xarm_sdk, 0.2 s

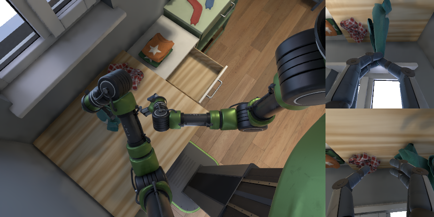R 446 -108 937, 57 7 -82, -10 100 2, 45, tips 0 -32 146, 12 30 147, -12 30 147. L 549 56 1192, 44 -6 -89, 14 99 1, 0, tips 0 2 140, 12 -2 143, -12 -9 145. Base. Camera 210 106 1918, 15 -24 -96, -79 -61 3
right.set_servo_cartesian([446.1, -108.0, 937.2, 178.6, 35.4, -175.2])
right.set_gripper_position(303)
right.move_thumb(0.0, -31.5, 145.7)
right.move_index(11.5, 30.5, 146.5)
right.move_middle(-11.5, 30.5, 146.5)
left.set_servo_cartesian([549.1, 56.4, 1191.6, 179.7, 26.6, 171.9])
left.set_gripper_position(0)
left.move_thumb(0.0, 2.5, 140.3)
left.move_index(11.5, -2.0, 142.7)
left.move_middle(-11.5, -8.9, 144.8)
base.move(0.0, 0.0, 0.0)

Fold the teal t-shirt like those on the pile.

right.set_servo_cartesian([451.3, -86.9, 955.8, 181.2, 45.8, -172.5])
right.set_gripper_position(302)
right.move_thumb(0.0, -31.3, 145.6)
right.move_index(11.5, 30.9, 146.4)
right.move_middle(-11.5, 30.6, 146.5)
left.set_servo_cartesian([549.2, 56.4, 1191.6, 179.6, 26.6, 171.9])
left.move_thumb(0.0, -10.9, 132.8)
left.move_index(11.5, 8.0, 137.5)
left.move_middle(-11.5, 7.1, 137.3)
base.move(-0.1, 0.0, 0.0)
